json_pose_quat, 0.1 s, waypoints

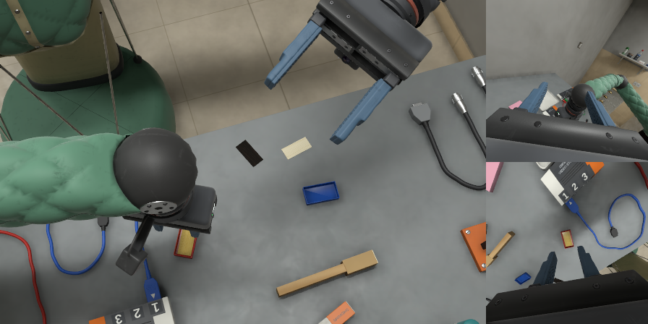R 642 283 120, 0 0 -100, -36 -93 0, 41. L 628 444 392, 63 -77 -9, -74 -63 23, 72. Camera 862 334 856, -37 7 -93, 19 98 0
{"right": {"position": [0.642, 0.283, 0.120], "rotation": [0.001, 0.983, -0.185, 0.000], "gripper": 0.041}, "left": {"position": [0.628, 0.444, 0.392], "rotation": [0.358, 0.700, -0.236, 0.570], "gripper": 0.072}}

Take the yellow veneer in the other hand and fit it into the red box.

{"right": {"position": [0.641, 0.283, 0.123], "rotation": [-0.003, 0.982, -0.189, -0.004]}, "left": {"rotation": [0.357, 0.703, -0.239, 0.566]}}
